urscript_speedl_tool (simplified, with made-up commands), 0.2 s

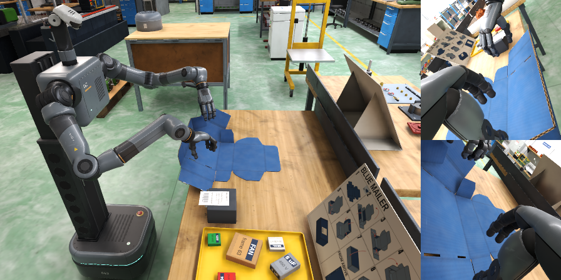R -60 710 1037, 14 99 8, 74 -16 66, 61, tips 16 8 124, 27 86 125, 6 86 125, -16 86 121. L -51 665 1301, 5 99 -10, -32 11 94, 56, tips 17 -10 123, 27 -83 124, 6 -83 125, -16 -84 121. Base. Camera 843, -2 53 85, 100 4 0

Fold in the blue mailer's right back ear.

right: speedl(in_tool([-0.103, -0.076, -0.016, 0.01, 0.28, 0.65]), a=5)
right: rq_move(91)
right: set_thumb([0.000, 0.000, 0.000])
right: set_index([0.000, 0.000, 0.000])
right: set_middle([0.000, 0.000, 0.000])
right: set_ring([0.000, 0.000, 0.000])
left: speedl(in_tool([0.025, -0.091, 0.171, -0.17, -0.27, 0.65]), a=5)
left: rq_move(105)
left: set_thumb([0.000, 0.000, 0.000])
left: set_index([0.000, 0.000, 0.000])
left: set_middle([0.000, 0.000, 0.000])
left: set_ring([0.000, 0.000, 0.000])
set_base([0.000, 0.000, 0.00])
